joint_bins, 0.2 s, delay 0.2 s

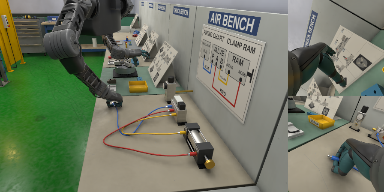R joints 54 63 -135 118 128 20 -61, 156 -167 847, -23 23 -94, 69 72 1, 5, tips 17 31 107, 18 58 109, 6 44 74, -10 40 66. L joints -53 24 -41 132 84 92 -102, 171 260 1023, 25 65 -71, -75 -34 -57, 96, tips 15 12 123, 21 -106 124, 4 -106 125, -13 -107 122. Torso joints 536. Base. Camera 710 -1111 1445, -32 84 -44, 93 36 1

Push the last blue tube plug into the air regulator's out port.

128 128 128 128 129 128 128 2 128 133 124 128 123 124 128 128 127 128 128 127 128 128 128 128 128 128 128 255 128 128 128 128 128 128 128 128 128 128 128 128 128 128 128 128
